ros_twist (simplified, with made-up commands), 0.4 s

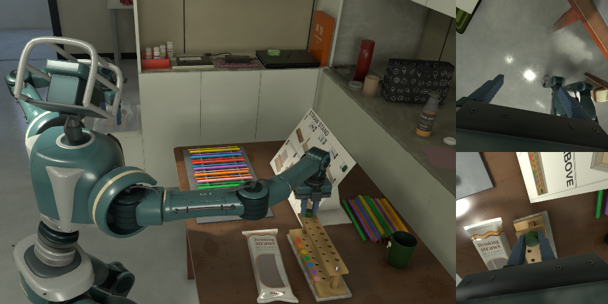R 604 -392 881, 1 0 -100, 83 -56 1, 25. L 353 440 973, 0 0 -100, 0 -100 0, 110. Base. Camera -355 -1002 1766, 59 62 -52, 74 -67 4

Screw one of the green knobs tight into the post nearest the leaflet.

right_twist: {linear: {x: 0.000, y: -0.001, z: 0.000}, angular: {x: -0.01, y: 0.00, z: 0.05}}
right_gripper: {position: 0.019}
left_twist: {linear: {x: 0.000, y: 0.000, z: 0.000}, angular: {x: 0.00, y: 0.00, z: 0.00}}
left_gripper: {position: 0.110}
cmd_vel: {linear: {x: 0.000, y: 0.000}, angular: {z: 0.000}}
